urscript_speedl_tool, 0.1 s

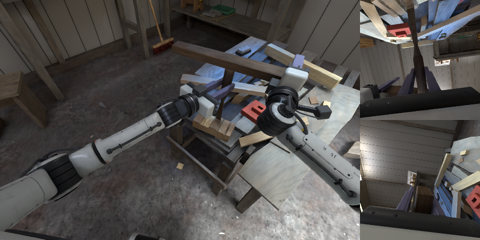R 353 293 472, 54 0 84, 0 100 0, 41. L 165 382 498, 76 7 64, -64 0 77, 32. Base. Head 10 49. Camera 1046, 0 76 65, 100 0 0

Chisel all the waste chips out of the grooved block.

speedl(in_tool([0.000, 0.000, 0.000, 0.00, 0.00, 0.00]), a=5) # right
rq_move(174) # right
speedl(in_tool([0.000, 0.000, 0.000, 0.00, 0.00, 0.00]), a=5) # left
rq_move(211) # left
set_base([0.000, 0.000, 0.00])
set_head([0.00, 0.00])
